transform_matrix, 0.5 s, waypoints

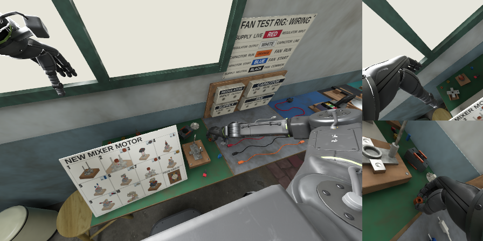R 464 -324 825, 5 3 -100, 89 44 5, 13, tips 12 26 105, 20 52 106, 6 50 105, -8 33 51, -18 33 46. L 500 177 1287, 0 0 -100, -100 0 0, 81, tips 13 10 103, 18 -89 104, 3 -90 105, -11 -90 102, -24 -88 86. Base. Camera 128 -25 1460, 63 -20 -75, -31 -95 0
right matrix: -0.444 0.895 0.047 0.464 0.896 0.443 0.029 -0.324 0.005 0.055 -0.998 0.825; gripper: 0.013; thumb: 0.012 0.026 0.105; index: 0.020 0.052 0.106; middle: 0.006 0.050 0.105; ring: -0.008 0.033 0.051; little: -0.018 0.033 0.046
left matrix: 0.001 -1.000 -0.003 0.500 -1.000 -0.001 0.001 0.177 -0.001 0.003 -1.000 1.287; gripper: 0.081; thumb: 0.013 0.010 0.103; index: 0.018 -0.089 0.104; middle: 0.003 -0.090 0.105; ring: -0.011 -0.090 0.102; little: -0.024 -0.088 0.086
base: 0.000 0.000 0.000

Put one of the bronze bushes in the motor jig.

right matrix: -0.502 0.861 0.082 0.451 0.865 0.499 0.055 -0.290 0.006 0.098 -0.995 0.933; gripper: 0.000; thumb: 0.014 0.038 0.101; index: 0.019 0.045 0.104; middle: 0.005 0.045 0.103; ring: -0.008 0.034 0.048; little: -0.018 0.034 0.044
left matrix: 0.001 -1.000 -0.001 0.499 -1.000 -0.001 0.001 0.177 -0.001 0.001 -1.000 1.287
